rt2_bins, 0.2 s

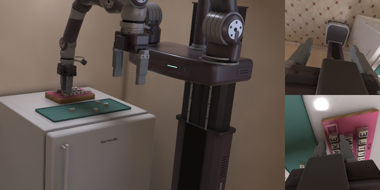R 136 -642 67, 0 -1 -100, 6 -100 1, 36. L 391 134 321, 0 0 -100, 0 -100 0, 94. Base. Camera 1075 960 554, -65 -72 -26, -76 65 8

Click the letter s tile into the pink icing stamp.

0 112 142 130 128 128 135 158 128 128 128 128 128 128 0 128 128 128
